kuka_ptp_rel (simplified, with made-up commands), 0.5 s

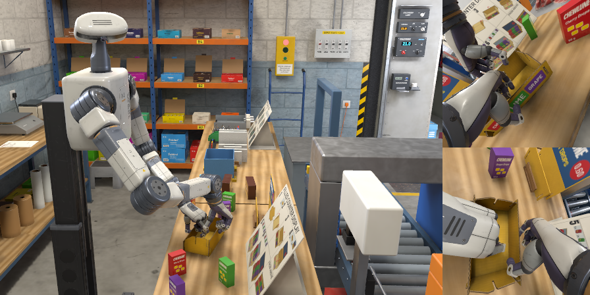R joints 38 24 -72 87 38 -66 20, 463 -54 66, -26 -22 -94, 72 60 -34, 37, tips 15 9 115, 17 78 116, 6 44 74, -10 40 66, -21 39 60. L joints 9 23 -63 96 -9 -41 41, 390 -14 25, 11 -8 -99, -82 56 -14, 23, tips 13 -22 104, 16 -76 108, 6 -44 75, -10 -40 66, -22 -39 59. Torso joints 913. Base. Camera 500 -1611 890, -1 96 -29, 100 1 1

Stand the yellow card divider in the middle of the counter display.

R: PTP_REL {A1 2.05, A2 1.60, A3 1.64, A4 5.50, A5 1.90, A6 -5.16, A7 1.04}
R: GRIP(39.0)
R: SET_index({index_x -3.0, index_y 7.6, index_z 0.1})
L: PTP_REL {A1 0.63, A2 1.88, A3 0.39, A4 7.81, A5 2.70, A6 -6.31, A7 -1.72}
L: GRIP(26.3)
L: SET_thumb({thumb_x 2.5, thumb_y 3.7, thumb_z 3.6})
